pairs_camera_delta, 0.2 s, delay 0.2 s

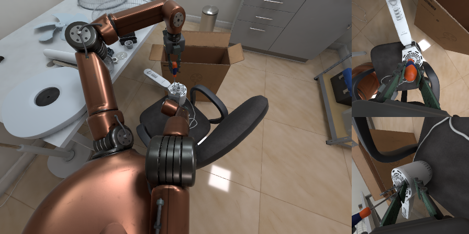R 11 -139 830, 17 -36 92, -15 91 39, 27. L -9 -294 711, 0 43 90, 96 -26 13, 27. Camera 1268, 0 -43 -90

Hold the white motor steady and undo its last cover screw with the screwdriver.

R: position x=-1 y=+7 z=+11 rotation rx=-1.6 ry=-0.4 rz=+0.1 grip=-2 | L: position x=+0 y=+0 z=+2 rotation rx=-0.1 ry=+23.9 rz=+51.0 grip=-27
